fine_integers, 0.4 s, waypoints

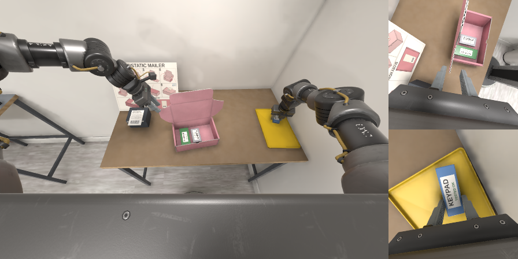R 643 -541 22, 16 -19 -97, -29 -95 14, 40. L 552 180 229, 8 -41 -91, -98 -19 0, 33. Base. Head 0 57. Camera 120 0 700, 54 0 -84, 0 -100 0
64272,-54097,2194,29286,-4123,2753,4008,55183,17987,22875,21788,-17963,4799,3301,0,0,0,11,10009

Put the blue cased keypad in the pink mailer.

64309,-54104,4569,29265,-4123,2750,3405,55208,17963,22864,21789,-17964,4793,3301,-10,0,-1,16,10005
